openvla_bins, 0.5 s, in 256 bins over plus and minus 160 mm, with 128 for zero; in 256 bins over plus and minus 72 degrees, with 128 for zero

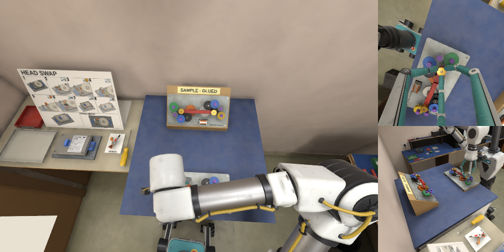R -50 243 629, 0 47 88, 17 -87 46, 18, tips 0 -15 199, 15 7 199, -13 9 198. Base. Camera 738, 0 -47 -88

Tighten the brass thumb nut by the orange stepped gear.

128 128 128 128 131 134 35 128 128 128 128 128 128 127 127 128 128 128 128
